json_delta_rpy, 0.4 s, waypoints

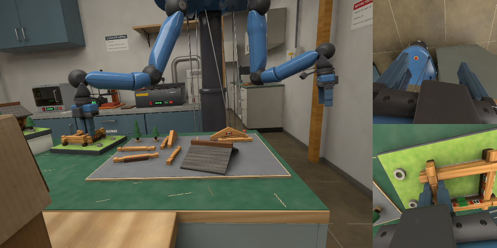R 327 -647 69, 0 0 -100, -40 -92 0, 13. L 352 406 110, 7 5 -100, 88 -47 4, 94. Base. Camera 1175 -316 271, -97 9 -23, 11 99 -7

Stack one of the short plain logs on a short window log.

{"right": {"position": {"x": 0.1, "y": 0.0, "z": -2.2}, "rotation": {"roll": 0.0, "pitch": -0.1, "yaw": 0.0}, "grip": 0.28}, "left": {"position": {"x": 0.0, "y": -0.4, "z": -0.1}}, "base": {"forward": 0.1, "left": -0.1, "turn_left": 0.0}}
